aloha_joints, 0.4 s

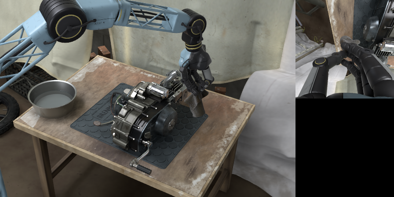R joints 84 51 8 59 -11 60 -113, 191 -904 849, -3 -19 -98, 79 60 -14, 0, tips 0 -9 174, 30 -3 176, 0 14 181, -30 -1 175. Torso joints 320. Camera -1078 -326 1810, 77 -23 -59, -27 -96 2
[1.472, 0.896, 0.132, 1.029, -0.188, 1.047, -1.978, 0.00, 0.000, -0.009, 0.174, 0.030, -0.003, 0.176, 0.000, 0.014, 0.181, -0.030, -0.001, 0.175, 0.320]

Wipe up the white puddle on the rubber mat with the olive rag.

[1.474, 0.860, 0.151, 1.058, -0.164, 1.071, -1.974, 0.00, 0.000, -0.003, 0.171, 0.030, -0.003, 0.175, 0.000, -0.001, 0.175, -0.030, -0.002, 0.175, 0.320]
